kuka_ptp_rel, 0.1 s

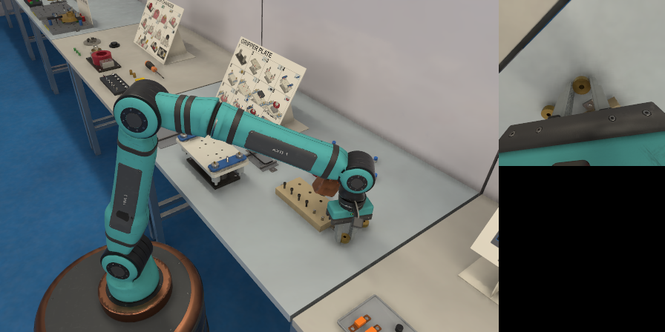R joints 33 11 97 0 73 -113, 643 -379 869, 0 0 -100, -98 18 0, 29. Base. Camera 110 -1021 1700, 29 75 -59, 93 -37 -1

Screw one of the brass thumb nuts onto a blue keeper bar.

PTP_REL {A1 -0.18, A2 -0.64, A3 -0.26, A4 -0.01, A5 0.89, A6 -1.31}
GRIP(19.1)
